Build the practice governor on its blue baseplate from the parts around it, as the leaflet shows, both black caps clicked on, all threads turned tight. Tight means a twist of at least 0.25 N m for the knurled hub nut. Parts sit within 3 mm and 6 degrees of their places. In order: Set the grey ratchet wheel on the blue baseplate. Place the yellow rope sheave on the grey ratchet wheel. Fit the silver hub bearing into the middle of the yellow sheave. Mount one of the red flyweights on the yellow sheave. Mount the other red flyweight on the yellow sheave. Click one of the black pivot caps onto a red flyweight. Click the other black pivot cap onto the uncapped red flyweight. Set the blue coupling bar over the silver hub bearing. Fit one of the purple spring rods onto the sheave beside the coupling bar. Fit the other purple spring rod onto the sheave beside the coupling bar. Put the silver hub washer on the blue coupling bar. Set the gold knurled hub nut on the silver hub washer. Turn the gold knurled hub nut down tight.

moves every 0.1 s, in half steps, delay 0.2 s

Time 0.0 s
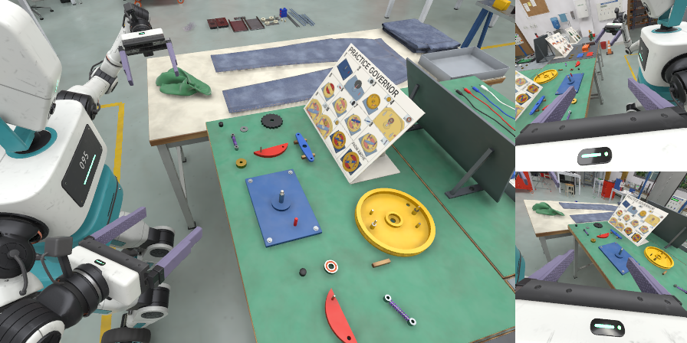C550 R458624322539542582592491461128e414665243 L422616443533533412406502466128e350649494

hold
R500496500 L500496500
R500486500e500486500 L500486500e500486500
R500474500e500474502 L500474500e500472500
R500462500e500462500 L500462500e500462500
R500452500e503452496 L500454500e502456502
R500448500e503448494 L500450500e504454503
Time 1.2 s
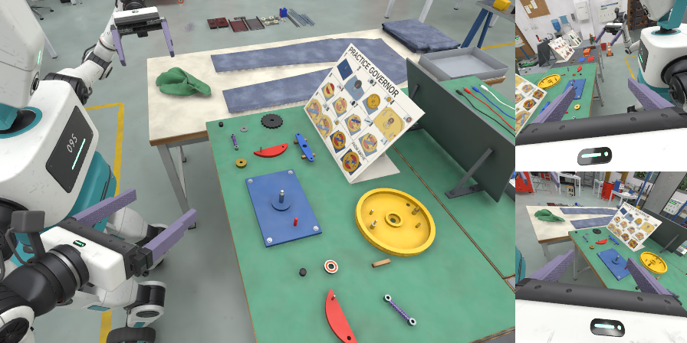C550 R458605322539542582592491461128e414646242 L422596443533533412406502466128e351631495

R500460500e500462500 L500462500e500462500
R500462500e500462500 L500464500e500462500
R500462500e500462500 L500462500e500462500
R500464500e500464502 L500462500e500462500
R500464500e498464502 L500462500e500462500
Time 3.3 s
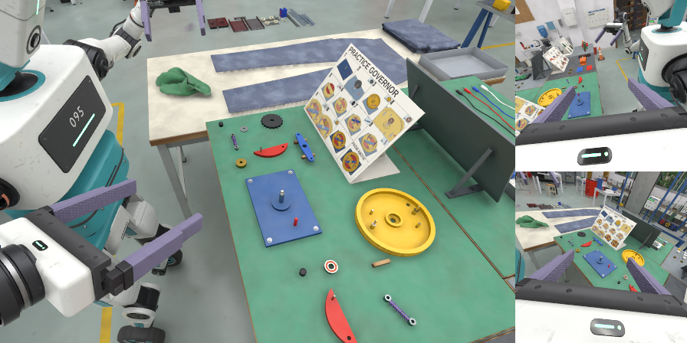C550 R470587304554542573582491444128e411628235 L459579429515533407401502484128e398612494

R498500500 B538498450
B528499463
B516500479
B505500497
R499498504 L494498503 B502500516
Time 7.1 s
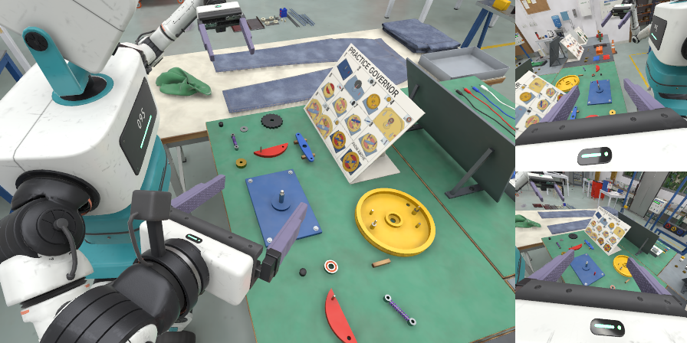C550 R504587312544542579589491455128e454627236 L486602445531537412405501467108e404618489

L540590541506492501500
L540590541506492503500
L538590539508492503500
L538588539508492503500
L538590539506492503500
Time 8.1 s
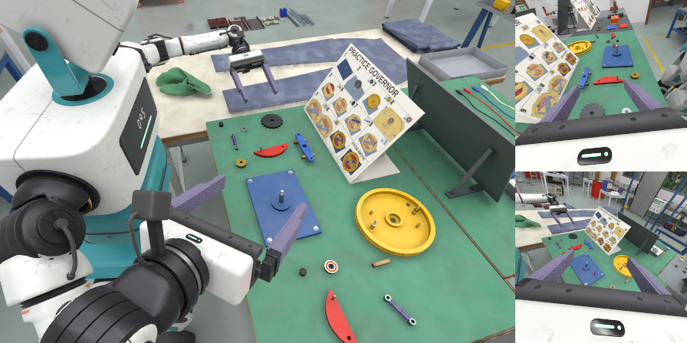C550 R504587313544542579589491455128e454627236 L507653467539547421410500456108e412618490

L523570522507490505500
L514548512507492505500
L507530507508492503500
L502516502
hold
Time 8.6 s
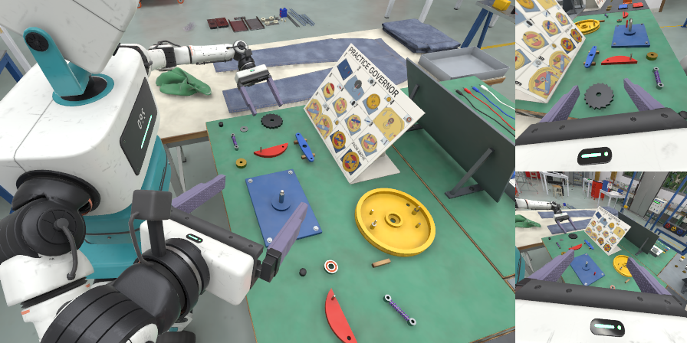C550 R504587312544542579589491455128e454627236 L512669472544553427414500448108e416623488

hold
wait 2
L503504496
L505510493
L508520491
L508528491
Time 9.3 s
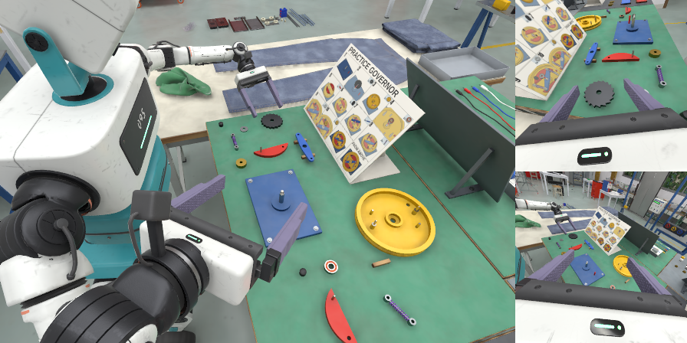C550 R504587312544542579589491455128e454627236 L513671472544554428415500448108e416623488

L505528493
L503524496500498500460
L500518498500498500460
L500510500500500500460
L498506500500500500460
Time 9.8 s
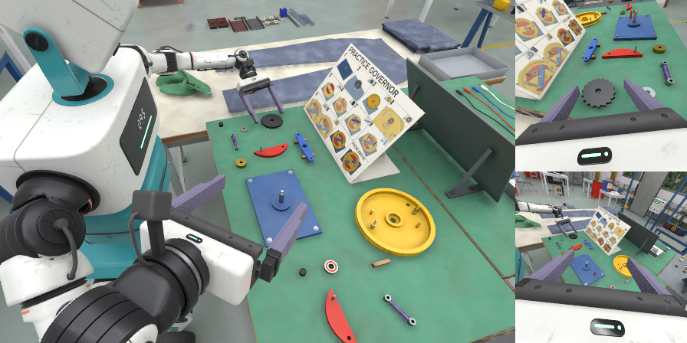C550 R504587313544542579589491455128e454627236 L514677470545553428415500447100e418627486

L498506500500500500460
L498506500500500502460
L498504500500500502460
L502506502502500502460
L504506503502500502468
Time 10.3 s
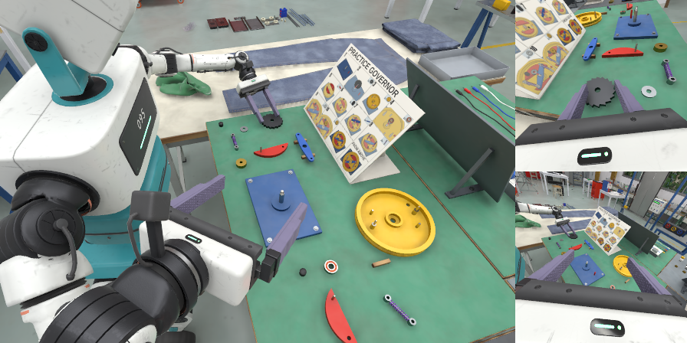C550 R503587312544542579589491455128e454627236 L514677470545553428415501448043e417627486

hold
hold
hold
L498506500500500502500
hold
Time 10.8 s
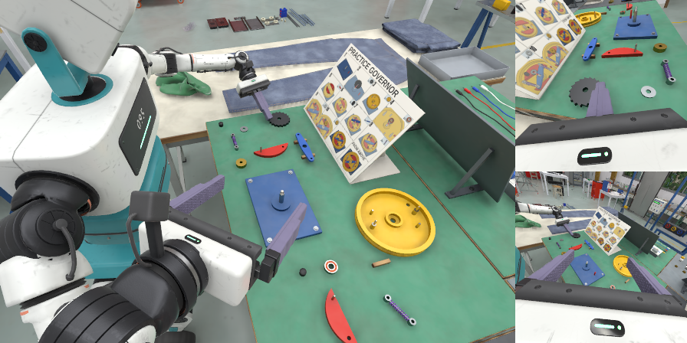C550 R503587312544542579589491455128e454627236 L514677470545553428415501447000e418627486

L498506500
hold
L500506500502500502540
L498502500500500500540
L498500500500500500540
L500500500500500500540
L500498500500500500540
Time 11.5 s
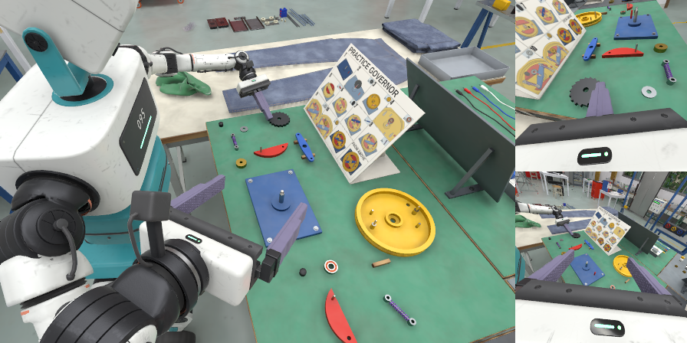C550 R504587312544542579589491455128e454627236 L514677470545552428415501447000e417627486

L500490500500500500540
L500480500500500500540
L500468500500500500536
L500458500
L500464500
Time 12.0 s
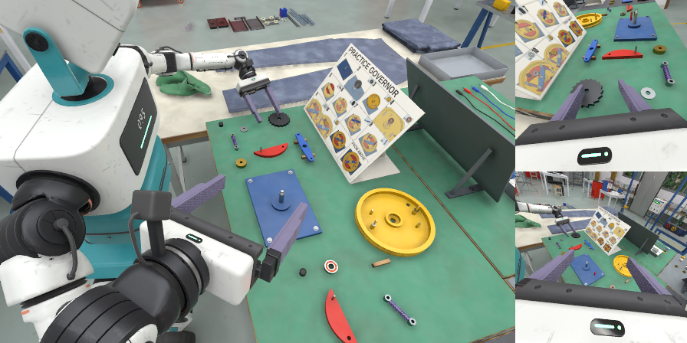C550 R504587313544542579589491455128e454627236 L514674470545553428415501447101e416625487

L500476500
L500488500
L500496500
hold
hold
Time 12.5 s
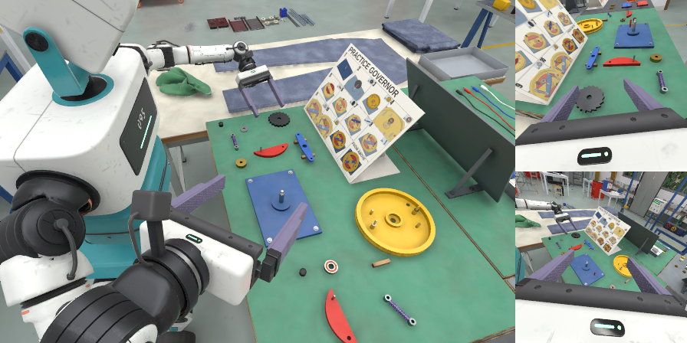C550 R504587312544542579589491455128e454627236 L514667470545553428415501447108e415622488

hold
L507502505500498500500
L514502512500496500500
L523506522500492500500
L526510525500488500500
L521510518500490500500
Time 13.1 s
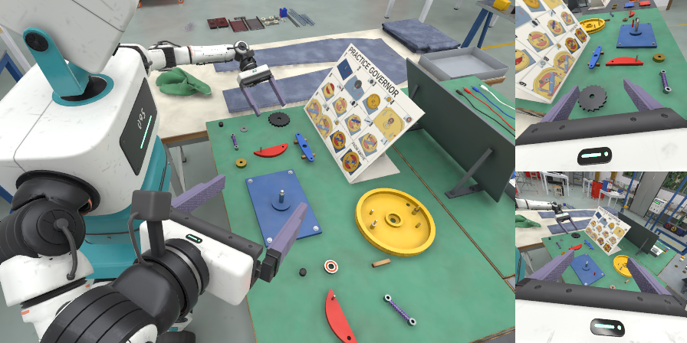C550 R504587312544542579589491455128e454627236 L517668472547553429417501445108e418623488

L511508510500492502500
hold
hold
hold
hold
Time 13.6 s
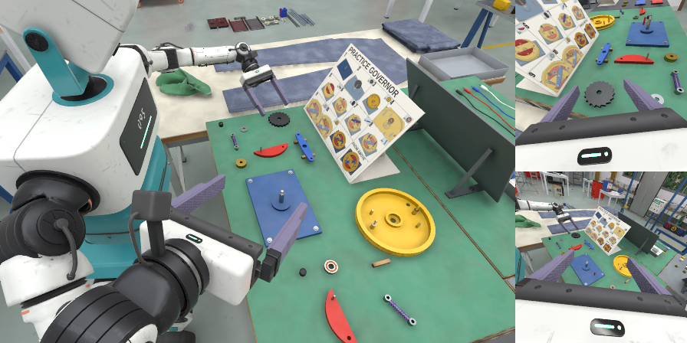C550 R504587312544542579589491455128e454627236 L520670475551553432420500440108e419624487

hold
L503506496
L507514493
L509522491500500498500
L508528491
L505530493
L503524496500500500460
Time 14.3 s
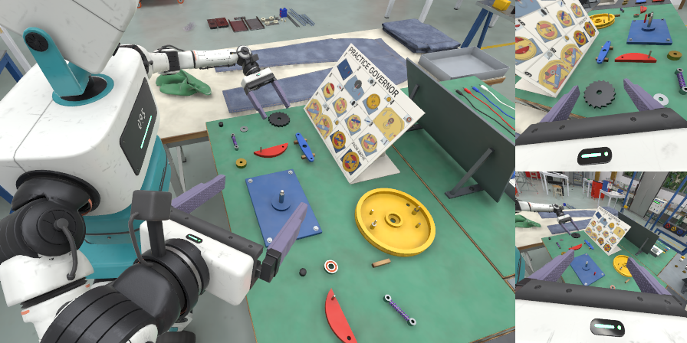C550 R504587312544542579589491455128e454627236 L521674473552552432420501440108e420627486

L500516498500500500460
L500512500500500500460
L500506500500500500460
L500502498500500500460
L500500498500500500460
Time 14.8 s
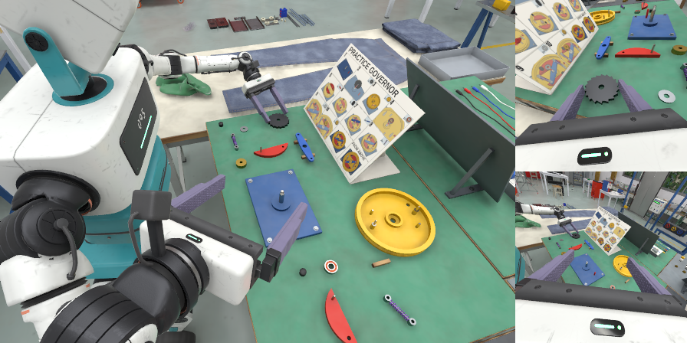C550 R503587313544542579589491455128e454627236 L522678473552552432420501440068e421629485

L500500500500500500460
L500500500500500500460
L500500500500500500471
hold
hold
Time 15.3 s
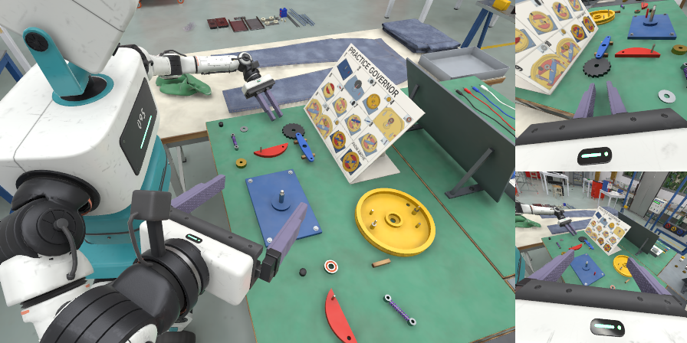C550 R504587312544542579589491455128e454627236 L522678473551552432420500440028e421629485

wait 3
L500500500500500500540
L500500500500500500540
L500500500500500500540
L500498500500500500540
L500490500500500500540
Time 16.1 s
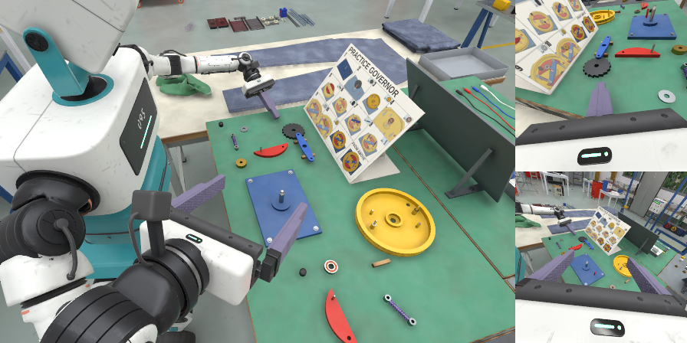C550 R504587312544542579589491455128e454627236 L522678473552552432420501440009e421629485

L500480500500500500540
L500468500500500500540
L500458500500500500538
L500464500
L500476500
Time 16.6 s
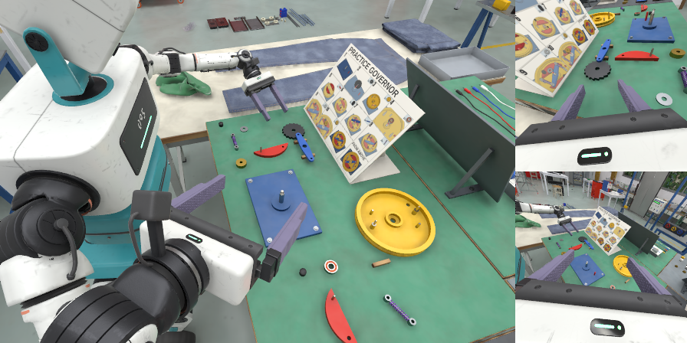C550 R504587313544542579589491455128e454627236 L522673473552552432420501440099e420626487

L500488500
hold
hold
hold
hold
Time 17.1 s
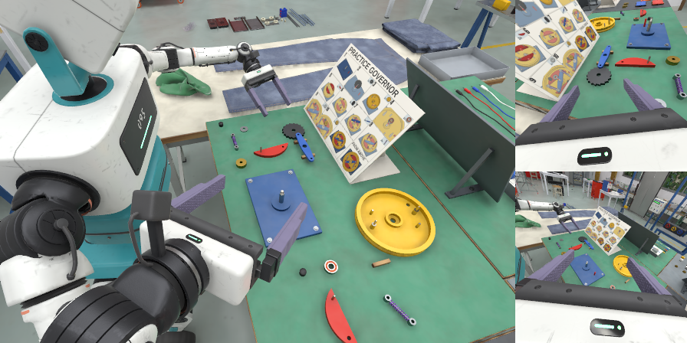C550 R504587312544542579589491455128e454627236 L522668473552552432420501440107e419624487

L506498491
L513494480500498500500
L526494466500496500500
L536498451
L539504446500496500500
L536508451
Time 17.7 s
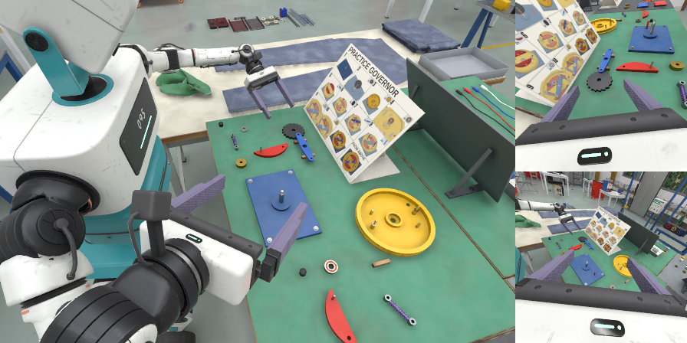C550 R503587313544542579589491455128e454627236 L527667465552552433421500439107e421625487

L526510466498498500500
L515510480498498500500
hold
hold
hold
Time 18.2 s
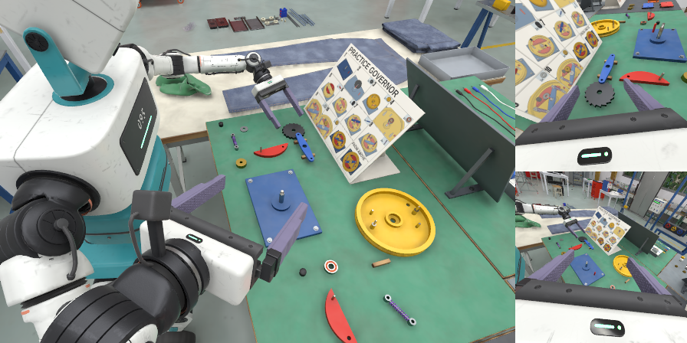C550 R504587312544542579589491455128e454627236 L533670457554552434422500437107e424628485

L500500500
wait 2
L506502499
L515504496
L517506497
L512508498
L508504499
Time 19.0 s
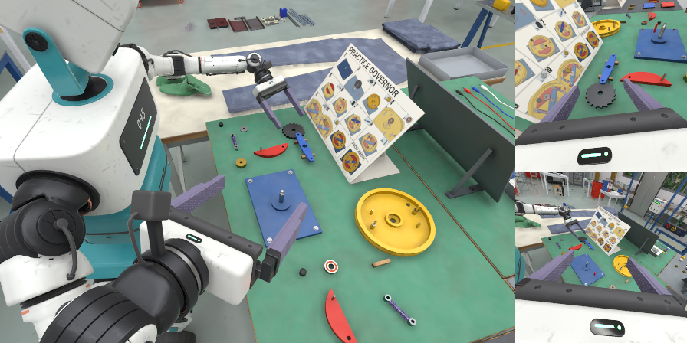C550 R504587312544542579589491455128e454627236 L535670456554552434422500437107e426630484

hold
hold
hold
hold
L503506496
L505514493
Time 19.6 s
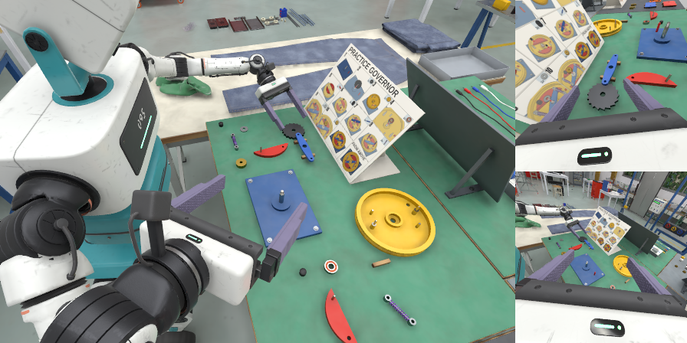C550 R504587312544542579589491455128e454627236 L537671456554552434422500437107e427630483

L508522491500498498500
L508528491
L505528495
L503524496500500500460
L500518498500500500460
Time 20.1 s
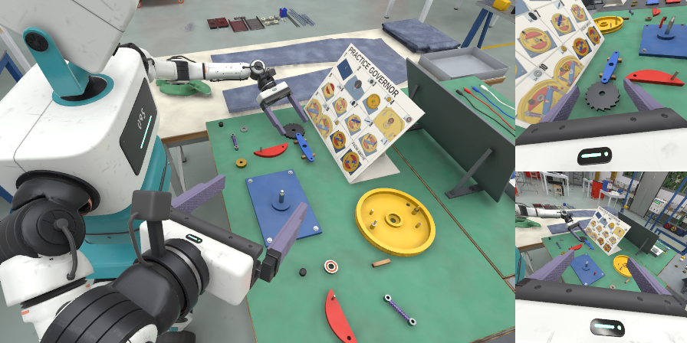C550 R504587312544542579589491455128e454627236 L538677454555551434423501436107e429633481

L500510500500500500460
L500504500
L500502500500500500460
L500500500500500500490
L500500500500500500490
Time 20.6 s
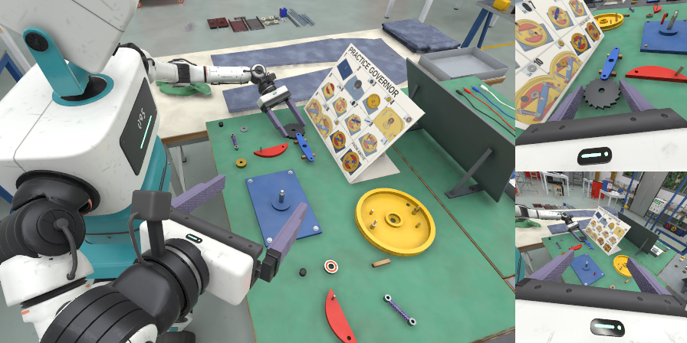C550 R504587312544542579589491455128e454627236 L538679454555551434423501436088e429634480

L500500500500500500490
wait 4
L500488498
L500470498
L499440492
L495420481500502498500
L490412462498504500500
L485412443498504500500
L481422426498504498500e484476514
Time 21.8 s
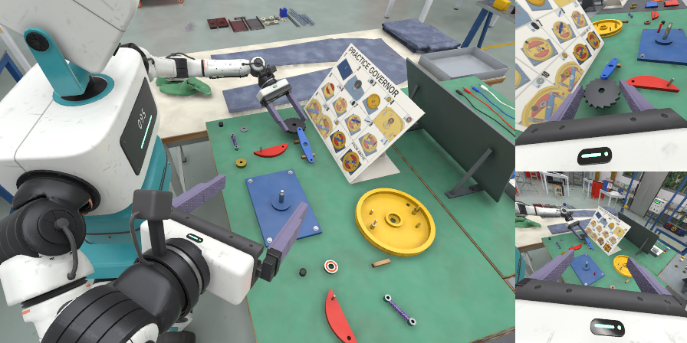C550 R504587313544542579589491455128e454627236 L538667451554552434422501437088e426628485

L477436413498504498500
L476448407498504500500
L475458403498504500500
L476466399498504500500
L474476397498504500500
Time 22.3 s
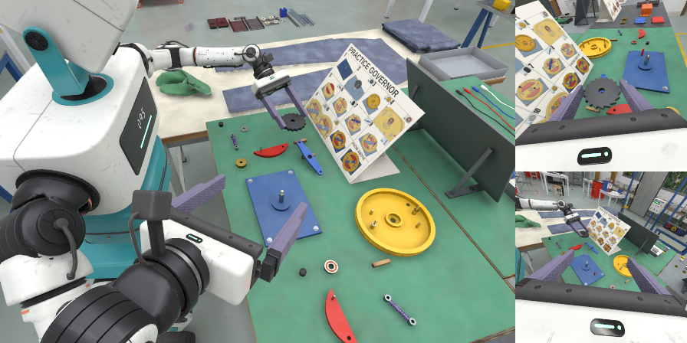C550 R504587313544542579589491455128e454627236 L532649428552552432421500439088e423621488

L474482395498504498500
L474490395498504500500
L474496395500504500500
L474504395500504500500
L474514395498504500500
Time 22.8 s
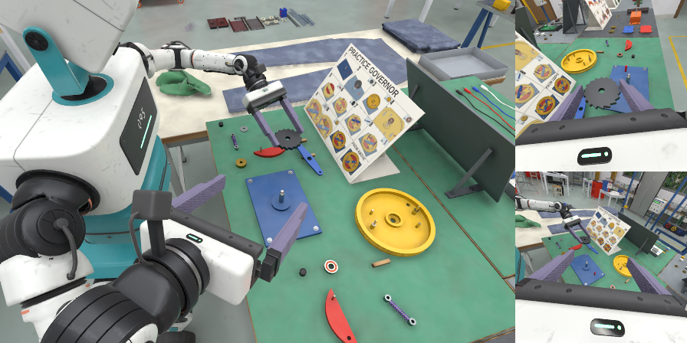C550 R504587313544542579589491455128e454627236 L524645397550552431419501442088e430625486

L476524399498504500500
L477538413498504500500
L481548430498506500500
L489546458
L495534483500502500500
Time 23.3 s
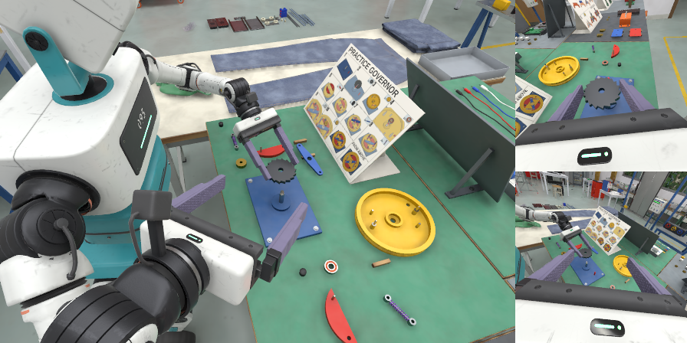C550 R504587312544542579589491455128e454627236 L519652373548551429417501444088e438640473

L496520497
L498512500
hold
hold
hold
